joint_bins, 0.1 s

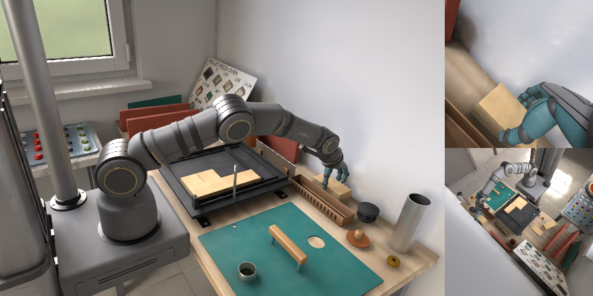R joints 18 61 16 58 -10 27 -8, 691 -74 39, 0 0 -100, 100 2 0, 51, tips 13 7 105, 18 70 105, 3 70 105. Torso joints 516. Base. Camera -42 -589 601, 45 75 -48, 87 -50 4

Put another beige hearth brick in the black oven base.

128 126 128 128 128 130 128 115 128 128 128 128 128 128 128 128 128 128 128 128 128
